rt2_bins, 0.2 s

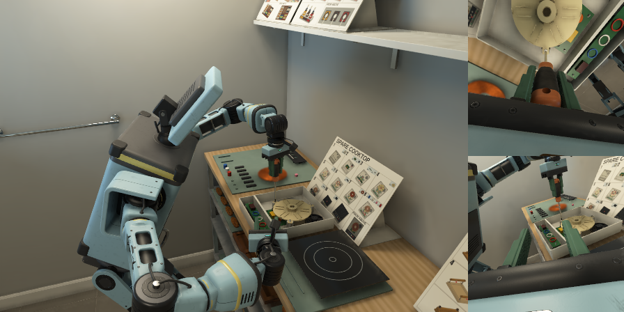R 442 -196 204, 1 100 -1, 100 -1 1, 50. L 499 178 186, 1 0 -100, -80 -60 0, 33. Base. Camera 395 -1115 855, -5 91 -42, 100 3 -4

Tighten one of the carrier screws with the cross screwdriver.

0 128 128 128 128 128 128 138 127 128 128 128 128 41 255 128 128 128
